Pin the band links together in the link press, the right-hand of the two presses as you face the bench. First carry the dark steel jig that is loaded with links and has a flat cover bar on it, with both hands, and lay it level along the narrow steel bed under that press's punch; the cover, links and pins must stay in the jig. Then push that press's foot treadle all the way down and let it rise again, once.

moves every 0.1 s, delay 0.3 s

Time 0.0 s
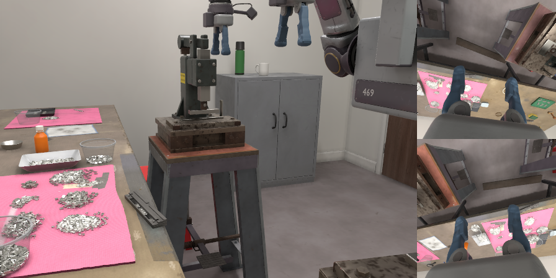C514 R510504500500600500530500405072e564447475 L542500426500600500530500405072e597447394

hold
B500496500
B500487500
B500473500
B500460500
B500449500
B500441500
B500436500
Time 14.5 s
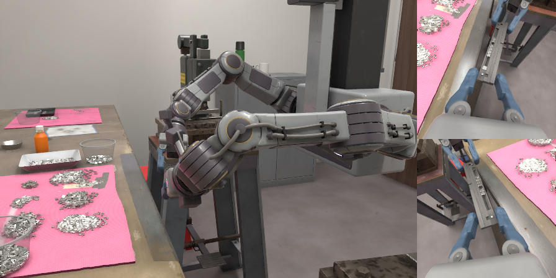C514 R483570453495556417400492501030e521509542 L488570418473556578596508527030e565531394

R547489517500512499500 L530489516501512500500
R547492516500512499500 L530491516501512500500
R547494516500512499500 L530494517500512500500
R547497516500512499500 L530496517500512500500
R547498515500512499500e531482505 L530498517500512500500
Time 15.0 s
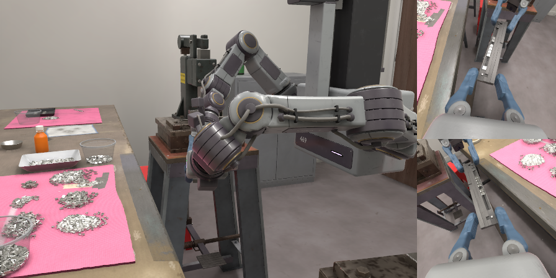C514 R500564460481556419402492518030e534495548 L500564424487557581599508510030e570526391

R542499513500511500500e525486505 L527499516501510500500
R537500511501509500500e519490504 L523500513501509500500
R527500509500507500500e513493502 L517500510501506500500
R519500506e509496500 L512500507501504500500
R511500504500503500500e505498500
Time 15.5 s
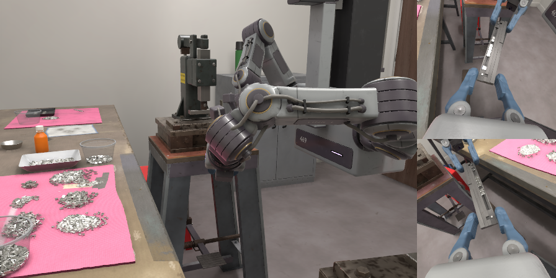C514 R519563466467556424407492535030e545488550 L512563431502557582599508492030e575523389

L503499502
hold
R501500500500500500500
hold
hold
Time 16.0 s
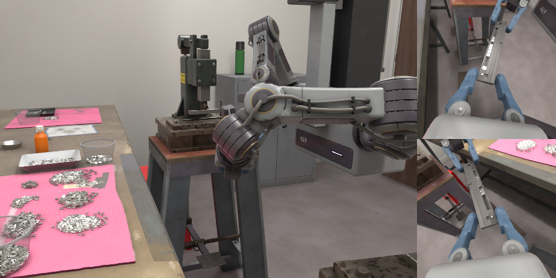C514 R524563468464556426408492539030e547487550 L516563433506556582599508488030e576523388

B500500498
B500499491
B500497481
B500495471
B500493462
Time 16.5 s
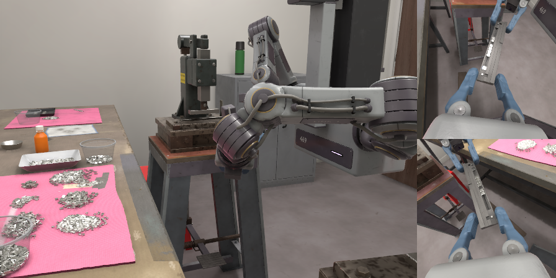C514 R524563468464556426408493539030e548487551 L516563433506556582599508487030e575523389

B501491453
B501489444
B502487436
B502485430
B503482425
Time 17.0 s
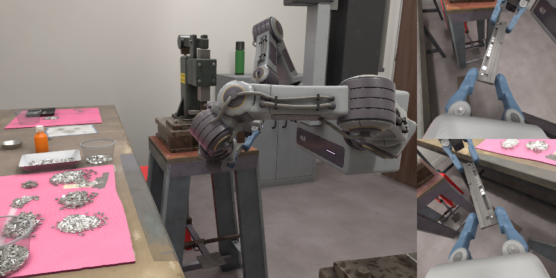C514 R520563481454556431414493551030e555487561 L507563447517556581596508474030e558523397

B505481421
L499500501 B507479418
B509479416
B510478416
B512478417
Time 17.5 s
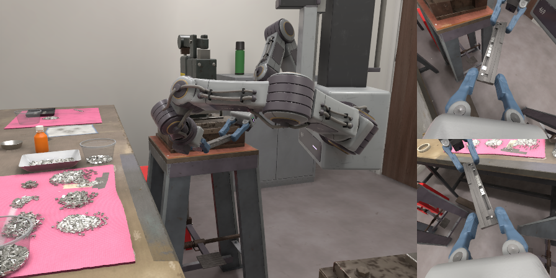C514 R515563511438556445431493572030e570487580 L494563482538556574586508450030e529523421

B513478418
B514480421
B515482426
B515484432
B514485439
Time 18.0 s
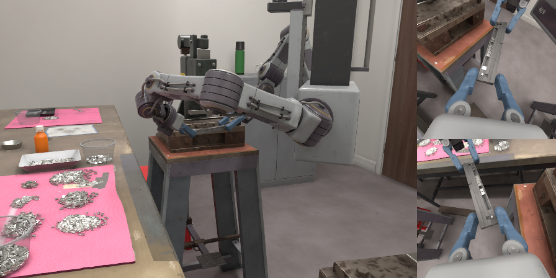C514 R516563548424556467455493589030e588487597 L487563527558556559567508426030e502523458

B513488446
B512490454
B510493463
B507495473
B505497483
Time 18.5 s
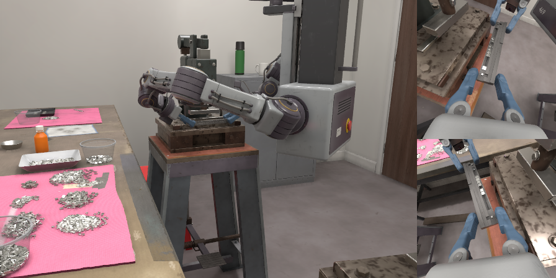C514 R521563575419556485476492597030e601487606 L488563561570556544549508413030e487523488

hold
hold
hold
hold
hold
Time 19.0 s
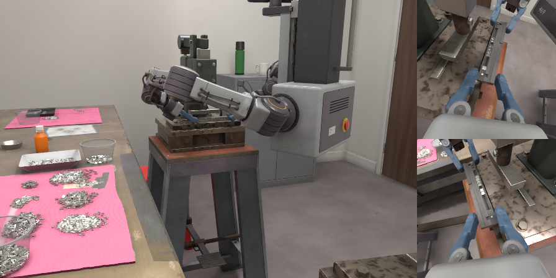C514 R523563583418556490483492598030e605487608 L489563572573556539542508410030e484523497

hold
hold
hold
L500500500500500500500
hold
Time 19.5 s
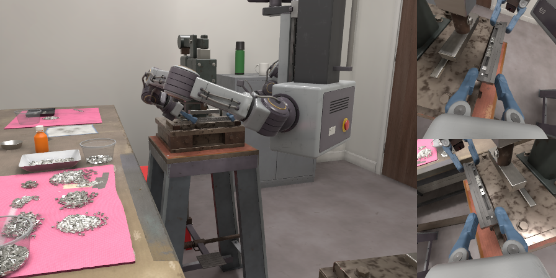C514 R523563583418556490483492598030e605487608 L489563571573556539543508410030e484523496

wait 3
R497499503 L497499502
R494498505500499500500e498506513 L494498504500499500500
R489498509e496511523 L490498507
R487498512500499500500e495516529 L487498510500498500500
R487501515e495517529 L487500513
R490503515e496516525 L490503513
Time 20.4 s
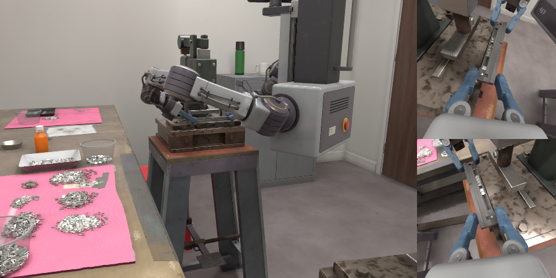C514 R521563584418556490482492598030e604488611 L487563572573556539543508410030e484523498

R494505512 L493506511
R496506508 L496506507
R498506505 L498507504
R499506502 L499506502
L499505501
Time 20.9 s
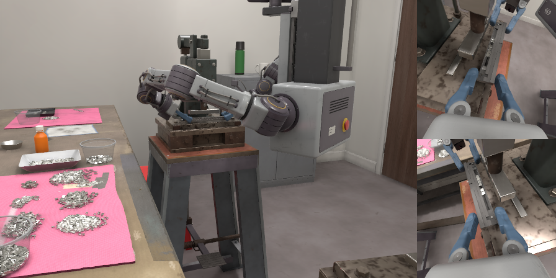C514 R518564588418556488480492598030e603494620 L484564576573556540543508410030e484523504

R500503501499501500510 L499503500500499501510
hold
hold
hold
R500500500500501500500
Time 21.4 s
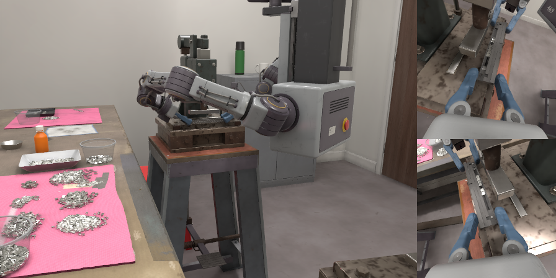C514 R518566589418556488480492598030e601495621 L484566577572556540544508410033e484524505

R500500500
hold
R500499500501500501500 L500499501501500500500
R500498501502500501500 L500498501502500500500
R500497501503500501500 L500497501503500501500
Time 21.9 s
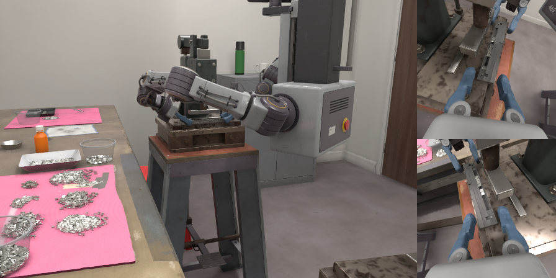C514 R518566589418556489482493598040e601495621 L483566577572557541544508411040e484524504

R499496502503500501500 L500496502504500501500
R498496504503500501500 L499496504
R497496506503500501500 L498496507503500501500
R497498510 L496497510
R496499512 L496499512
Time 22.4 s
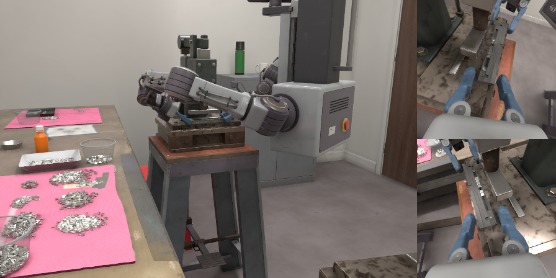C514 R517565589417556491482489598040e602494620 L483565577571556543544512411040e484525503

R496499514 L496500513
R495499514 L495500514
R495500513 L495500513
R496500512 L496500512
R497500510 L497500510
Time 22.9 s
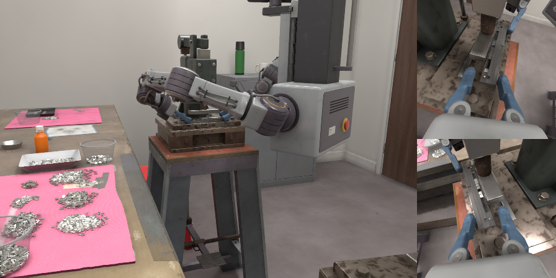C514 R516564594417555492482487597040e603496622 L482564582571555543544513411040e484525508

R497500508 L497500508
R498500507 L497500507
R498500506 L498500506
R498500505 L498500505
hold
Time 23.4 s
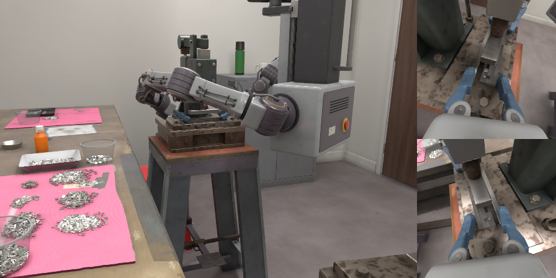C514 R515564598417555492482487597040e604497624 L481564585571555543544513411040e485525512

hold
hold
hold
hold
hold
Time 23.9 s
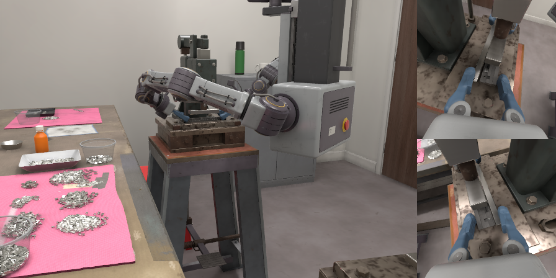C514 R514564599417555492482487598040e604498625 L480564586571555543544513411040e485526514

L500500502
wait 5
R502498499 L499499498
R505496498 L497496496
R512492500 L491492493
R518488503500500500532 L484487491
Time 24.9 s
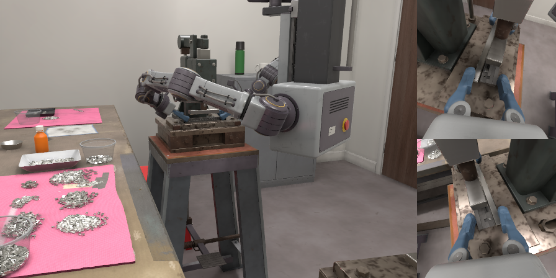C514 R514564599417555492482487597040e604498625 L480564587571555543544513411040e485526514

R525483504 L479483488
R528480502e540500504 L477480484
R532475496e543503505 L480477474
R532474489e540508508 L485475467499500500500
R524479489e527515515 L491481471
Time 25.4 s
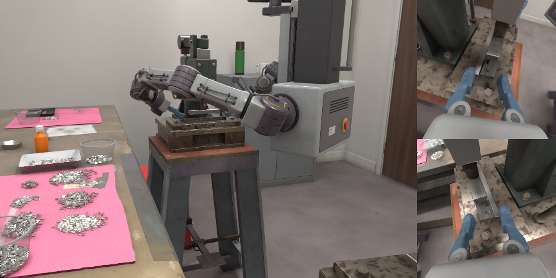C514 R521559600417555492482487598050e614496625 L474559583571555544544513411040e486524515

R514488492e509523523
Re496529528
Re488532529
Re485533527
Re483534525
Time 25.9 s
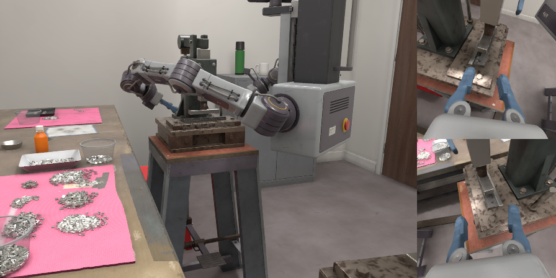C514 R530553596417555491482487597072e623502631 L470553574571556543544513411040e487520510

Re482533522
Re480534520
R500500498501499500500e472538518 L503501494499500500460
R502498494502499499500e454549517 L512505478497500501500
R504495497500500500500e447560513 L523511460494500501500
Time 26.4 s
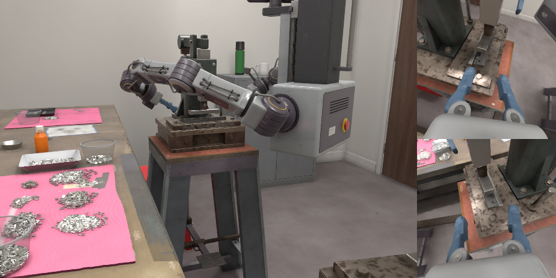C514 R530552596417555492482487597072e617515641 L470553574571556543544512411040e487520511

Re457550508 L533518448491500502500
R502496502 L540525444490500502500
L545533448490501503500
L547541455491501503500
L546549465492501504500
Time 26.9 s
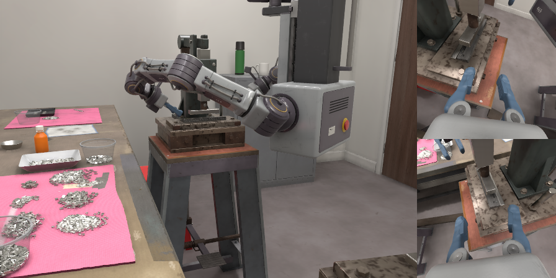C514 R531551596417556491481487597072e602533646 L480558559569561539545506411034e488515494

L545555474494501504500
L543560483495500504500
L540563488497498504500
L534567492497493504500
L528570495497488504500
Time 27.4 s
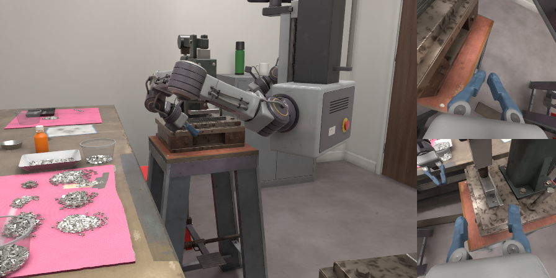C514 R531551596417556491481487597072e601534646 L495576547567567533544500410000e489522476

L521572497497482504500
L516573498497478503500
L511572499497475503500
L507571499497474503500
L504569499497473503500
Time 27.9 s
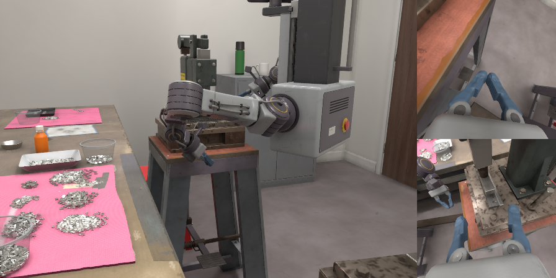C514 R531551596417556492481487597072e601534646 L506603545558571540557499418000e487534471

L502568499498473502500
L501568498498472502500
L501568498498472502500
L501567498497472503500
L501566498497473503500
